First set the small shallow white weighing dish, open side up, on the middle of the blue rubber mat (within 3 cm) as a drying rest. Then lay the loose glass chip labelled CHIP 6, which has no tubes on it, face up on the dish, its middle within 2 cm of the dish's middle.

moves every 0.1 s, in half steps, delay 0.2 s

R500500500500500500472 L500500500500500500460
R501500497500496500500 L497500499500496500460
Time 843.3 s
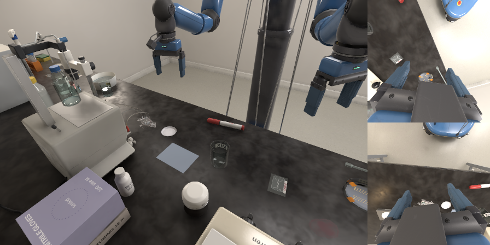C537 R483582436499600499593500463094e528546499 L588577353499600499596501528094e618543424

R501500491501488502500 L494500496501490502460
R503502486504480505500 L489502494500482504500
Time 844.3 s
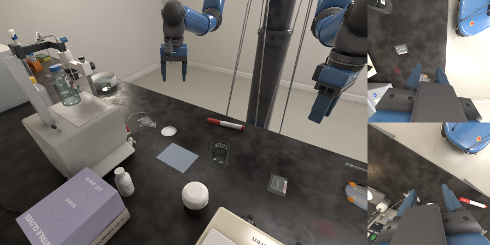C537 R487584427490599504599510507066e530545494 L581579348491600499576508564038e616541420

R518506475503462507500 L481510486501468508500
R518506475504462509500 L480508484501466508500
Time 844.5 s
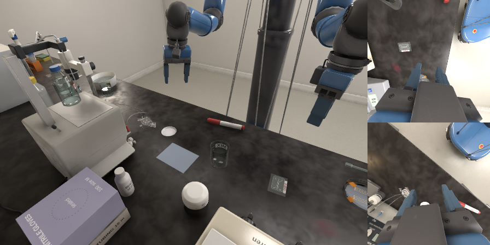C537 R489585425487599504597512521066e531544493 L579580346488599497567510573038e616541420

R519508477506464508500 L481510486500466506500
R516506476505464507500 L481510486500468506500
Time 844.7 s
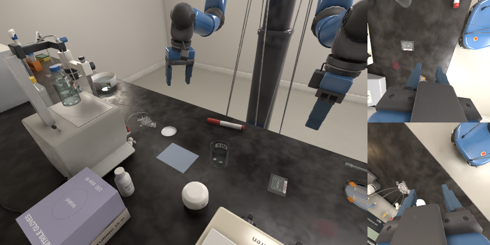C537 R491585422484599503592514536066e532544492 L577581345486599496557511581038e616540419

R513506475505464507500 L481510486501468508500
R511508474505462507500 L480510484499466509500
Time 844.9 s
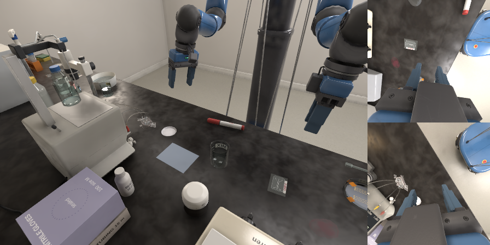C537 R493586419480598503586516548066e533544491 L575583343484599495546512588038e615540419

R509510475505462507500 L483510485499466507500
R508510473505464507500 L483510485500466506500
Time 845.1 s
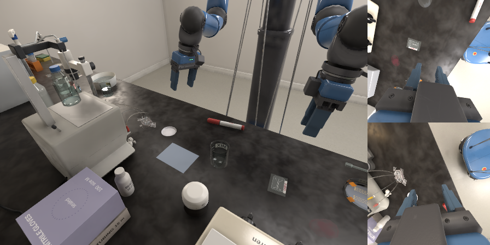C537 R494587416477597502578517560066e534544490 L573584342482598493534513593038e615540418

R505510472505464507500 L483512485501466508500
R500510470505464507500 L483512485501468508500
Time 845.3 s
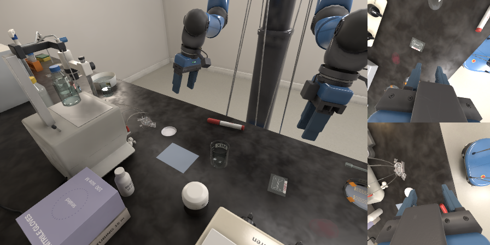C537 R495588414474597501568518571066e535543489 L571585340481598490521514597038e614539418

R496510469506464508500 L484512487501468508500
R492510471506462508500 L483512485499466509500
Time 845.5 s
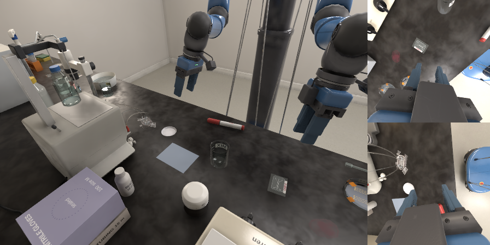C537 R496589410472596499557518580066e536543487 L569587338479597488508514599038e614539417

R490510472505462507500 L483512485499466507500
R488510472503464507500 L483512485500468506500
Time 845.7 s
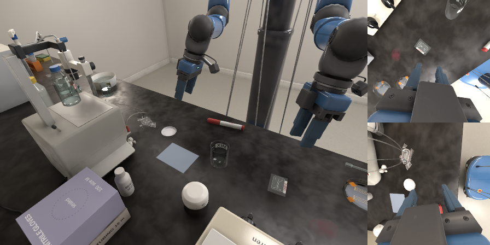C537 R495591407469595497545517588066e536542485 L567588337478596486495513599038e613539417

R486512471503464507500 L484512487501468508500
R486512471505462507500 L484512487501466508500
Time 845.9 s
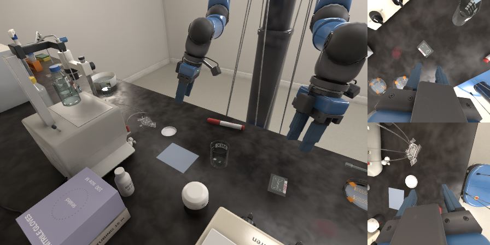C537 R494592404467594494531516594066e536541484 L565589335477596483482513597038e613539417

R484510472505462507500 L486514487500466506500
R482510473505464507500 L485514485500466506500
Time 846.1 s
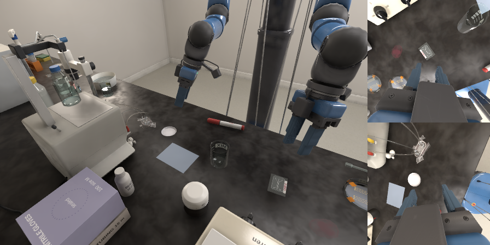C537 R492593400466594491517515597066e535540483 L564591333477595481470512595038e612538417

R483510475505464507500 L484514487501468508500
R483510475505464507500 L484514487499468509500
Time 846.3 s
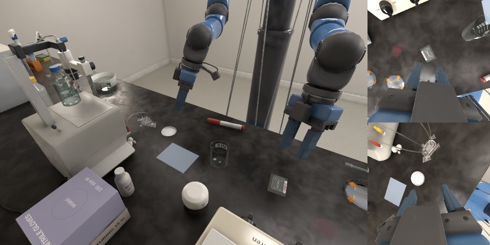C537 R490595397465593488502513599066e535539481 L562593332477595478457511590038e611538416

R481510475505462507500 L486514487499466507500
R479510476503462507500 L488514488500466506500
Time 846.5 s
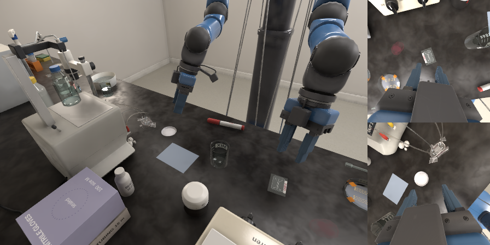C537 R488596394464592485488511599066e534538480 L560594330477594476446509584038e610537416

R480510478503464507500 L486514488501468508500
R481512480506464508500 L486516488501468508500
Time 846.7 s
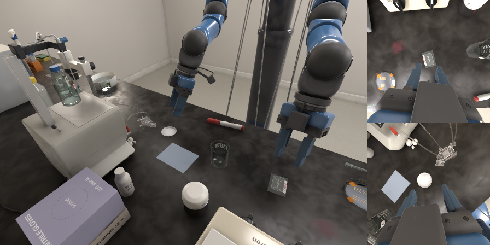C537 R486597391464592482474509596066e532537478 L559596329478594472435507576038e609536416

R481512480506464508500 L488516488500466506500
R484510483505468507500 L489514489500470506500
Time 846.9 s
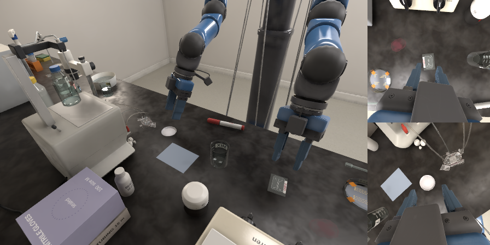C537 R484598389464591478461506592066e531536477 L557598327479593470426505567038e608535415

R486510488504474505500 L491512493500476506500
R490506491502480504500 L494508496500482504500
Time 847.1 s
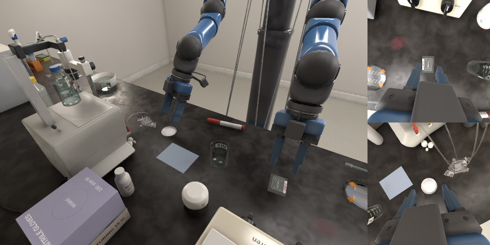C537 R482600387465590476448503586066e530534476 L556600326481593468418503557038e607534414

R496504495501486502500 L497504497499488503500
R499502498501492502500 L499502498
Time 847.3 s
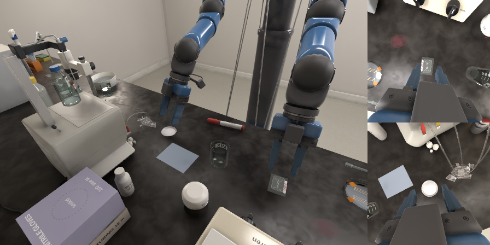C537 R480601386466590474441501581066e529533475 L555601325481592467414501550038e605533413

L499500498500498500500
hold
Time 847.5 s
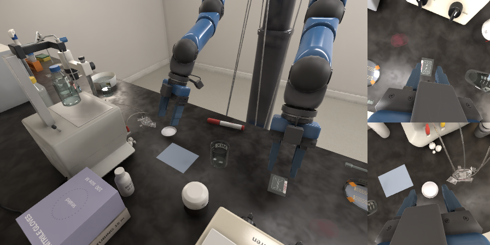C537 R480601385466590473437500578066e528533475 L554602325482592466412500547038e605533413

hold
L501500502
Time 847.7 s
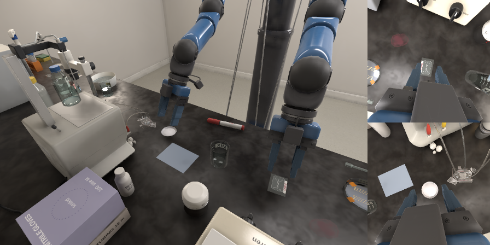C537 R480601385466590472437500577066e528533474 L554601325482592466411500546038e605533413

hold
L501498502
Re501510502 Le503510501
hold
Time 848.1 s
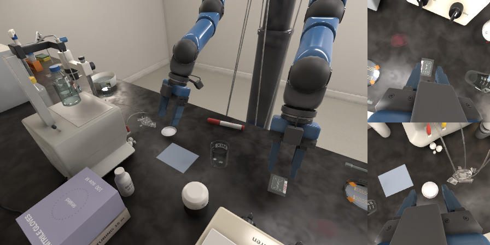C537 R480601385466590473437500577066e528533474 L554602325482592466411500547038e605533413

Re502520504 Le503520503
R500496500e502526504 Le503524503
